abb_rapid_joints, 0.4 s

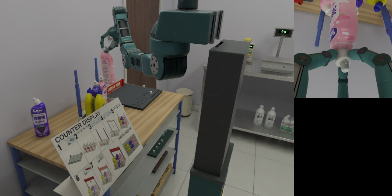R joints 38 74 72 -12 -109 -107, 613 -353 449, 60 13 -79, 18 94 29, 24, tips 0 -20 152, 17 10 151, -18 10 151. Torso joints 734. Base. Camera -188 693 718, 41 -82 -41, -89 -46 2
MoveAbsJ [37.8,73.6,72.2,-11.7,-109.0,-107.0], vmax, fine, tool0;
g_MoveTo 23.7;
Set_thumb [0.0,-19.8,151.7];
Set_index [17.1,9.9,151.3];
Set_middle [-18.2,10.5,151.2];
Set_torso [733.9];
Set_base [0.0,0.0,0.0];

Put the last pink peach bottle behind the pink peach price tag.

MoveAbsJ [34.6,69.0,74.6,-25.5,-109.4,-94.7], vmax, fine, tool0;
g_MoveTo 9.2;
Set_thumb [0.0,9.3,134.7];
Set_index [-16.8,-11.0,122.6];
Set_middle [16.3,-10.2,124.5];
Set_base [-0.1,0.0,0.0];
